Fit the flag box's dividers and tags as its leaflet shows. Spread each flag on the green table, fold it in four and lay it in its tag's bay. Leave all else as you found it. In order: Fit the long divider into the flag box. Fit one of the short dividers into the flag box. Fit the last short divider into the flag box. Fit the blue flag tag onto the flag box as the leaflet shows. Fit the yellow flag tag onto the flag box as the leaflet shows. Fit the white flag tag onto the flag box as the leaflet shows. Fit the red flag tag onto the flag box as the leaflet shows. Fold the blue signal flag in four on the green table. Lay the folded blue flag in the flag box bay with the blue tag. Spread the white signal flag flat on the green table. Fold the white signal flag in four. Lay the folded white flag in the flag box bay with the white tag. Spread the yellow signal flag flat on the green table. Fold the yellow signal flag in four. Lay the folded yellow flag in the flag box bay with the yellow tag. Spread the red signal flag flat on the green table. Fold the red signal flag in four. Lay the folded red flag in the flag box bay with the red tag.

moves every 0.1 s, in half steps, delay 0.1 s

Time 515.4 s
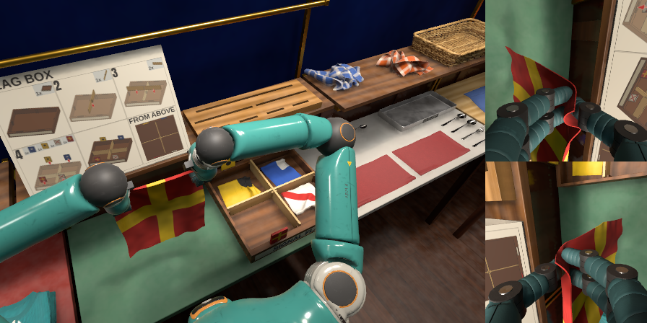C545 R473646387472582550541557429000t500493646i512504647m488505647e556616387 L430646362472582550459443571000t500509646i512498647m488498647e386617293

hold
hold
hold
hold
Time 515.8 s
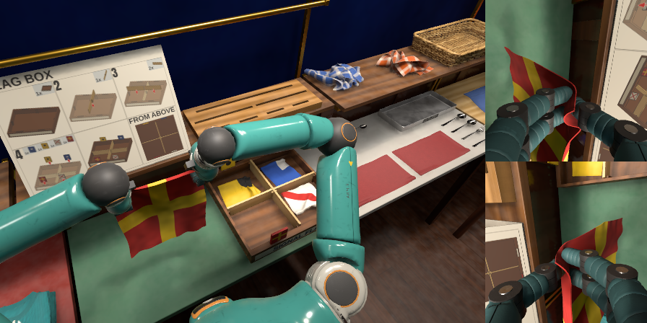C545 R473646387472582550541557429000t500493646i512504647m488505647e556616387 L430646362472582550459443571000t500509646i512498647m488498647e386617293

hold
hold
hold
hold
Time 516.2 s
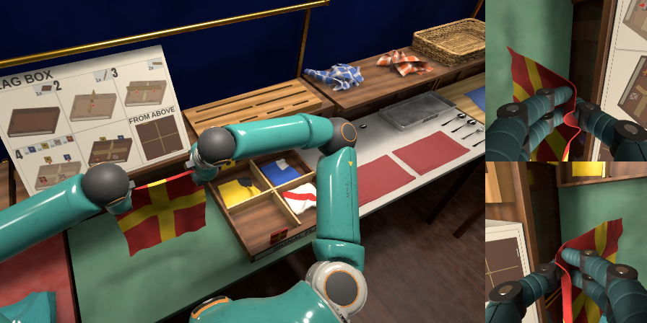C545 R473646387472582550540557429000t500493646i512504647m488505647e556616387 L430646363472582550460443571000t500509646i512498647m488498647e386617293

hold
hold
hold
R512514476489500494500 L512514476489500494500
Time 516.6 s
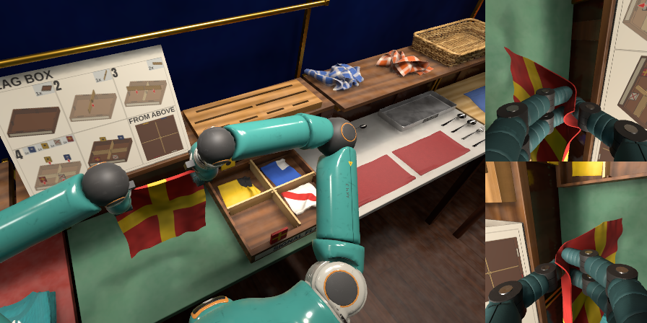C545 R473646387472582550540557429000t500493646i512504647m488505647e556616387 L430646363472582550460443571000t500509646i512498647m488498647e386617293

R525528454478500487500 L525530454478500487500
R531538441470500484500 L531540441470500484500
R533542436468500483500 L533542436468500483500
R536546432467500481500 L534546433467500481500
